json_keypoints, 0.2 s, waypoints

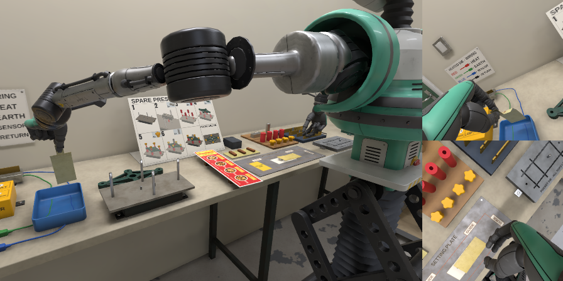R 413 -296 116, 0 76 -65, 1 -65 -76, 14, tips 15 32 124, 24 61 125, 6 61 126, -10 40 66, -21 40 59. L 493 690 190, 35 -3 -94, -92 -22 -33, 0, tips 16 -41 123, 18 -51 125, 6 -45 62, -10 -43 56, -22 -42 51. Base. Camera -266 705 424, 78 -54 -31, -56 -83 3
{"right": {"points": [412.4, -387.7, 194.2, 412.4, -285.3, 129.3, 412.6, -307.4, 103.4], "thumb": [15.2, 32.3, 124.3], "index": [24.2, 61.2, 125.2], "middle": [6.4, 61.4, 125.6], "ring": [-9.6, 39.8, 65.9], "little": [-21.0, 39.5, 59.4]}, "left": {"points": [451.0, 693.2, 302.6, 483.3, 687.7, 186.8, 501.7, 692.1, 193.4], "thumb": [15.6, -41.1, 123.4], "index": [17.6, -51.4, 124.6], "middle": [6.3, -45.2, 62.5], "ring": [-9.8, -43.1, 55.5], "little": [-21.9, -41.9, 51.0]}, "base": [0.0, 0.0, 0.000]}

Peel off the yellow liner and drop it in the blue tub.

{"right": {"points": [412.5, -387.6, 194.2, 412.5, -285.3, 129.2, 412.7, -307.4, 103.3], "thumb": [14.5, 32.1, 124.3], "middle": [6.8, 62.1, 125.1], "ring": [-9.6, 39.9, 66.1], "little": [-20.8, 39.5, 59.4]}, "left": {"points": [446.9, 694.8, 286.3, 479.0, 689.2, 170.3, 497.9, 693.7, 177.2], "thumb": [16.4, -49.6, 120.6], "index": [18.8, -41.7, 120.6], "middle": [6.3, -45.2, 62.3], "ring": [-9.9, -43.4, 55.3], "little": [-21.5, -42.0, 51.1]}, "base": [0.0, 0.1, 0.000]}
